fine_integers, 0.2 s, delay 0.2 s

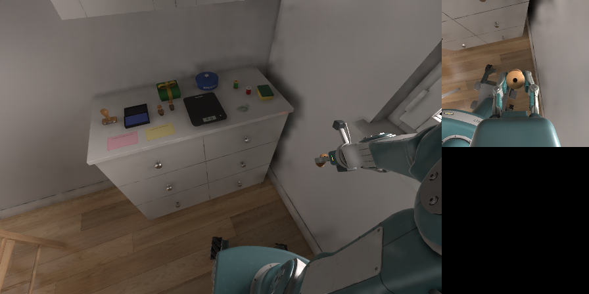R 399 -143 966, 48 14 -87, 29 -96 0, 26. Base. Head 6 52. Camera 17 161 1476, 62 6 -78, 10 -100 0
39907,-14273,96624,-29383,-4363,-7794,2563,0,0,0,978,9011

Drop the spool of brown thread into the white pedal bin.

39886,-14279,96646,-29380,-4363,-7809,16,-4518,-11,162,987,9009
